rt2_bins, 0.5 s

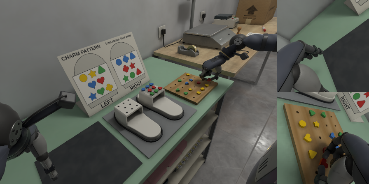R 447 -408 34, 2 2 -100, 68 73 3, 6, tips 18 31 106, 18 61 108, 6 43 66, -9 41 60, -21 40 54. L 482 356 175, 0 0 -100, -100 -2 0, 96, tips 15 12 123, 21 -103 125, 4 -106 126, -13 -107 121, -28 -104 102. Camera 158 303 491, 64 -50 -58, -67 -74 -10

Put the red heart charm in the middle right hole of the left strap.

0 152 208 154 128 128 128 248 128 128 128 128 128 128 128 129 128 127 128 127 128 129 128 128 128 128 128 128 128 0 128 128 128 128 128 128 128 128 128 128 128 128 128 128 128
